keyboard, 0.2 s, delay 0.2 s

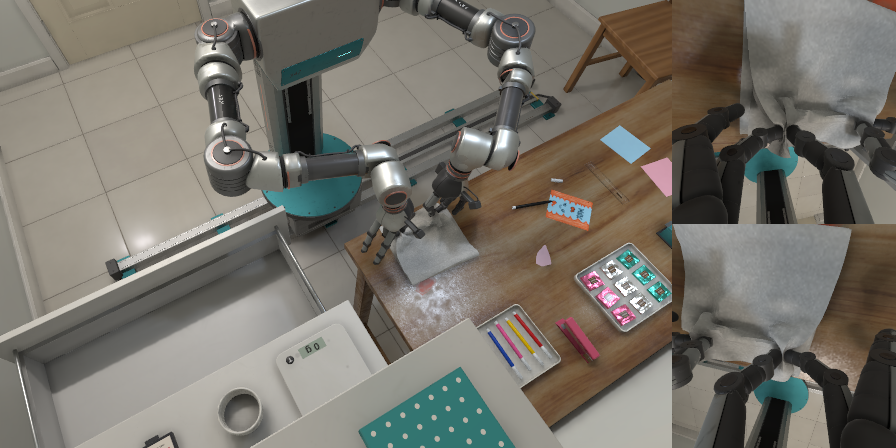R 170 1061 575, 19 98 4, -74 18 -65, 0, tips 0 -11 145, 23 100 132, 0 7 145, -23 99 132. L 272 1062 639, -17 98 -13, -85 -21 -48, 1, tips 0 11 145, 23 -52 147, 0 -8 145, -23 -47 147. Base. Camera 1857, 1 87 49, 100 -1 0

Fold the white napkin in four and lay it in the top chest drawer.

L> x1
